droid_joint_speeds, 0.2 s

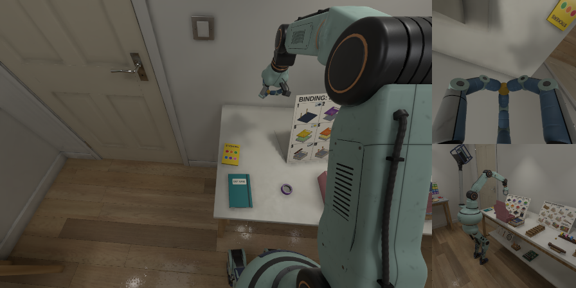R joints 1 34 77 1 49 -78, 633 -8 221, 23 0 -97, 23 97 6, 13, tips 0 -15 132, 12 7 132, -12 7 132. Torso joints 287. Base. Head 0 56. Camera 42 210 726, 56 0 -83, -1 -100 0

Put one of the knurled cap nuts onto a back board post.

[0.27, -0.66, 0.74, 0.06, -0.49, -0.46, 1.00, 0.000, 0.000, 0.000, 0.000, 0.000, 0.000, 0.000, 0.000, 0.000, 0.000, 0.000, 0.000, 0.00, 0.00, 0.00]
